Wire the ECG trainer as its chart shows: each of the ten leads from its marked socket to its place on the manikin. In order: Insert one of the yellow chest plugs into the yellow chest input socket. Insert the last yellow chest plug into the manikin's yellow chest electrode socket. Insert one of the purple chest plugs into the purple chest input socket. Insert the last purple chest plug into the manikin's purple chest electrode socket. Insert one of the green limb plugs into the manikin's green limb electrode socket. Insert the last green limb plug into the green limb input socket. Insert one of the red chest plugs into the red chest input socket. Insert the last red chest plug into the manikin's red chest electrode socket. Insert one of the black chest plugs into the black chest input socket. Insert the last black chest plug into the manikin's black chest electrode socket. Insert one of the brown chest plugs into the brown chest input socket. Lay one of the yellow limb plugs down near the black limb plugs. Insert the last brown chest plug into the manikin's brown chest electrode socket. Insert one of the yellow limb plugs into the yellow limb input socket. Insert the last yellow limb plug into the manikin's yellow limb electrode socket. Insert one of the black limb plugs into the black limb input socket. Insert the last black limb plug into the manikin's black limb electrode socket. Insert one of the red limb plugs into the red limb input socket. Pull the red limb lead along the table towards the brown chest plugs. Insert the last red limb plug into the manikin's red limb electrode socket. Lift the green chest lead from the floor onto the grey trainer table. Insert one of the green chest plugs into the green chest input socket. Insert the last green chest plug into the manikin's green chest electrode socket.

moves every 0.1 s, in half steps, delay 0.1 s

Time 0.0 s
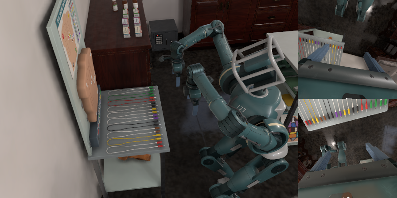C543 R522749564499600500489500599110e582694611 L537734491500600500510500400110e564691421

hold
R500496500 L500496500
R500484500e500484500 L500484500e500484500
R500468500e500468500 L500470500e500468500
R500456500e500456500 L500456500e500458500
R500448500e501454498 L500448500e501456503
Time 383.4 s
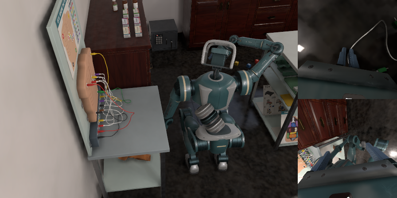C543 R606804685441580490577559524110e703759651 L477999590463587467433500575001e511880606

L512502490499490497500
hold
hold
L507500495
L507500495498500499500
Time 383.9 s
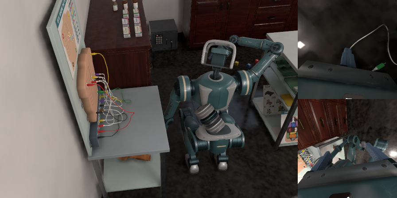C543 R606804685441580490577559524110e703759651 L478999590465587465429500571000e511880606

hold
hold
L503502499
hold
hold
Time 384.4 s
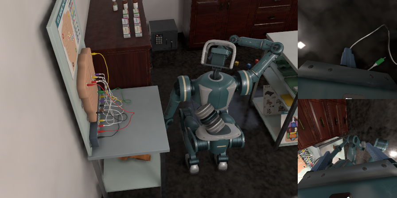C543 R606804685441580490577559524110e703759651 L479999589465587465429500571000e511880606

hold
hold
hold
hold
hold
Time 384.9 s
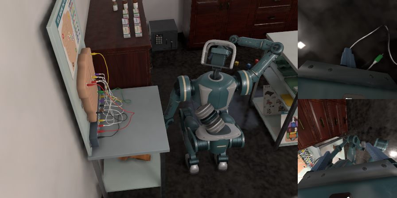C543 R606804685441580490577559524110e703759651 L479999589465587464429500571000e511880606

hold
hold
hold
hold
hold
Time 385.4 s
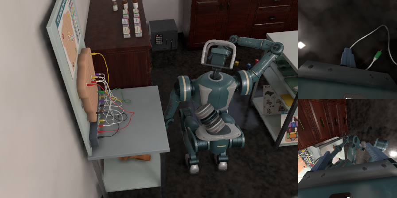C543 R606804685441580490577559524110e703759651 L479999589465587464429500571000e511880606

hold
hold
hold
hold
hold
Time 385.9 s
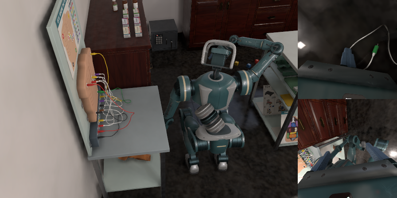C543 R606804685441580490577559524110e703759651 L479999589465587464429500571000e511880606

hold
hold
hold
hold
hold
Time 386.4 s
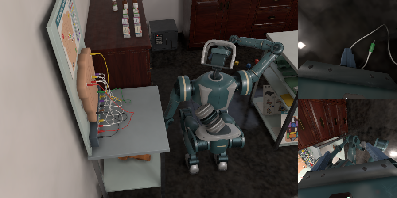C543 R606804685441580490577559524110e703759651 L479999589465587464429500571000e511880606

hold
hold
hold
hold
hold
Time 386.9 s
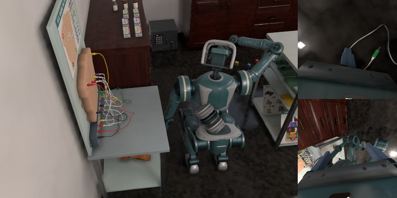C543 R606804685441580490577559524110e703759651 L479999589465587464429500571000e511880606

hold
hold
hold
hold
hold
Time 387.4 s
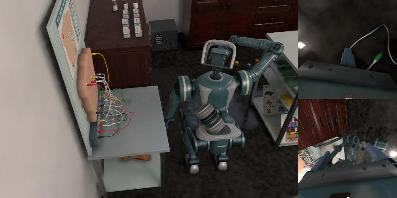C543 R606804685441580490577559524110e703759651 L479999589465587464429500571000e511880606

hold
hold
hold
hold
L499498493497498501500
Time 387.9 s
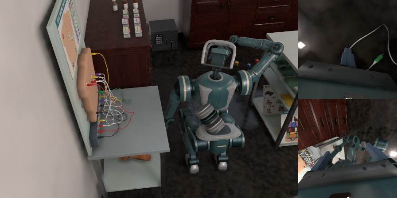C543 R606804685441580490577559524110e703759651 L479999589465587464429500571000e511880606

L498494486494494504500
L496490480492492507500
L495490482492490507500
L503490477493484505500
L513490473493476505500
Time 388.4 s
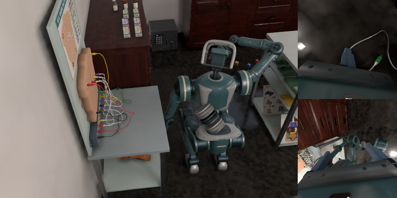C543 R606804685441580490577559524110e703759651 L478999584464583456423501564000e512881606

L521490470493472505500e493498501
L519488467491468504500e493498505
L523488471491468504500e496500503
L522488473493472505500
L515492483496484503500
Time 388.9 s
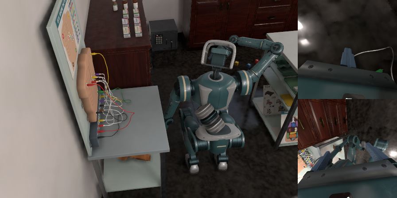C543 R606804685441580490577559524110e703759651 L484997577473578443410501544000e510880606

L504496493497494501500
hold
hold
hold
hold
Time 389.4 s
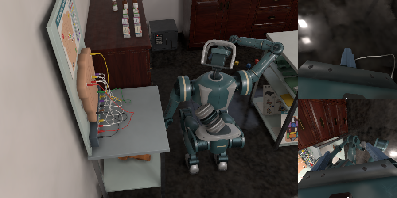C543 R606804685441580490577559524110e703759651 L485996576475577441408501539000e510880606

hold
hold
hold
hold
L499502502e502500514
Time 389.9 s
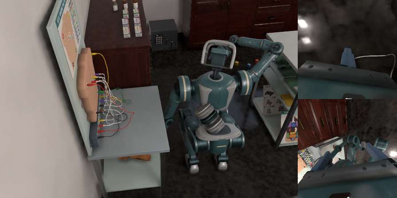C543 R606804685441580490577559524110e703759651 L485996576475577441408501539000e510880606

Le501500516
hold
hold
Le499498506
hold
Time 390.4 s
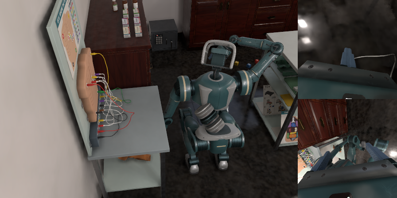C543 R606804685441580490577559524110e703760651 L485997576476577441408501539000e510880608

hold
hold
B497499500
B488494500
B473488500
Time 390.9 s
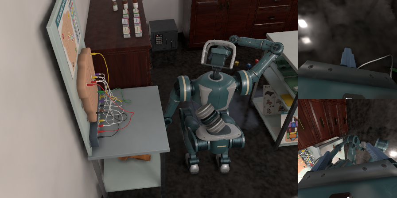C543 R607804684441580490577559524110e704760650 L485997575476577440408501539000e511880607

B461483500
B456481500
B461482500
B473487500
B489495500
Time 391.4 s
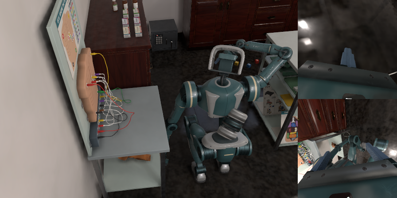C543 R618803665441580490577560524110e714760631 L496997556475577441408501539000e522880588

hold
hold
hold
hold
hold
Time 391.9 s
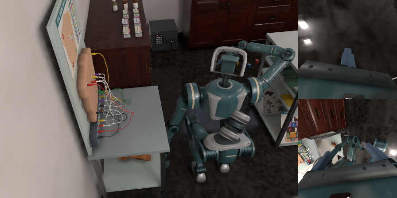C543 R618804665441580490577559524110e714760631 L496997556476577441408501539000e522880588

hold
hold
hold
hold
hold
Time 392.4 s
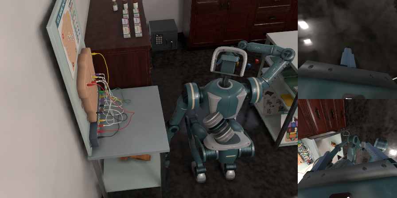C543 R618804665441580490577559524110e714760631 L496997555476577441408501539000e522880588

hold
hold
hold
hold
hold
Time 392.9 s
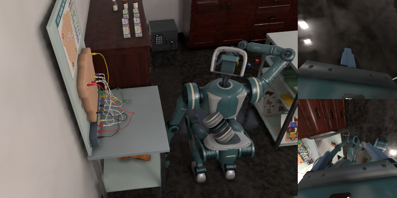C543 R618804665441580490577559524110e714760631 L496997555476577441408501539000e522880588

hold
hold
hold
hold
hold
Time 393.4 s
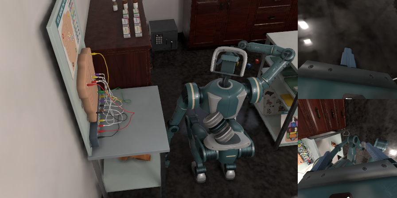C543 R618804665441580490577559524110e714760631 L496997555476577441408501539000e522880588

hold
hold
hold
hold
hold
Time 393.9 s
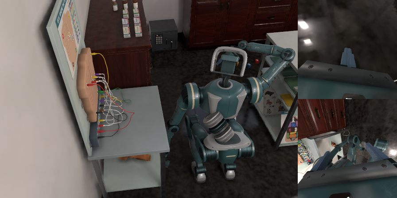C543 R618804665441580490577559524110e714760631 L496997555476577441408501539000e522880588

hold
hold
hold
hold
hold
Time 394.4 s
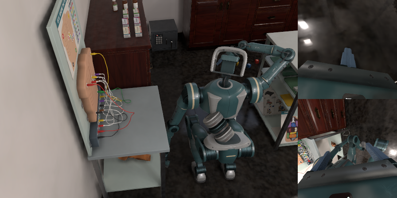C543 R618804665441580490577559524110e714760631 L496997555476577441408501539000e522880588

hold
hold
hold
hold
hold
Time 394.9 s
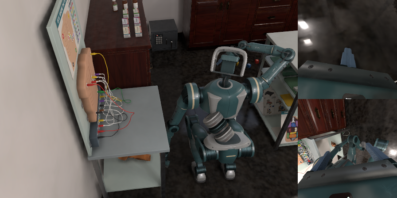C543 R618804665441580490577559524110e714760631 L496997555476577441408501539000e522880588

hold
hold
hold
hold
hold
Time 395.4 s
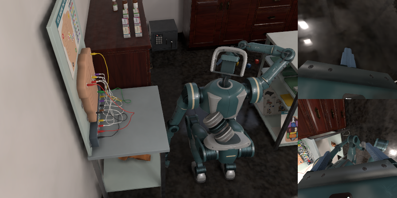C543 R618804665441580490577559524110e714760631 L496997555476577441408501539000e522880588

L496502503501504498540
L492504507504508497540
L489504513504514497540
L486506515504518497540
L484508519504520496538
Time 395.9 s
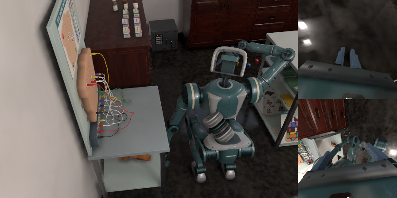C543 R618804665441580490577559524110e714760631 L494998558472578445412502548031e521880588

L482506518504520496500
L479504519504522496500
L481506520504522496500
L483506521504522496500
L485504522504522497500
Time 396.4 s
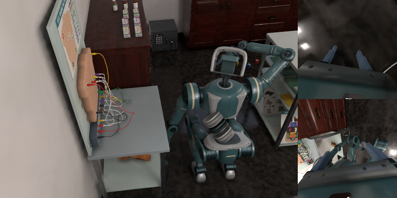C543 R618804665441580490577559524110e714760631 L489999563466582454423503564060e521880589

L480504522505522498500
L482504522505522498500
L481502520503522499500
L483502521503522499500
L483500521502522501500
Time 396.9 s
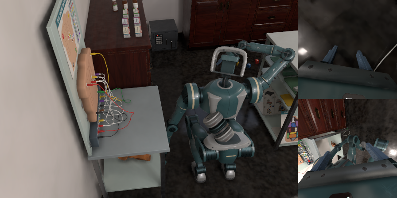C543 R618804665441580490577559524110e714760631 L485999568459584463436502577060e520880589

L482500522502524501500
L482500522502524501500
L483498521502522501500
L483498521499522502500
L481496520499522502500
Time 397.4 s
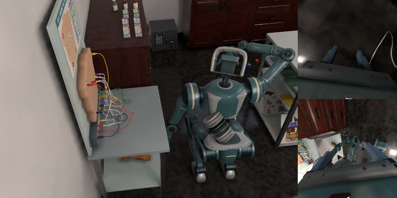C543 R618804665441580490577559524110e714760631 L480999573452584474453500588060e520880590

L483496521501522503500
L483496521501522503500
L485496522500522504500
L483494521500522504500
L483494521498522504500
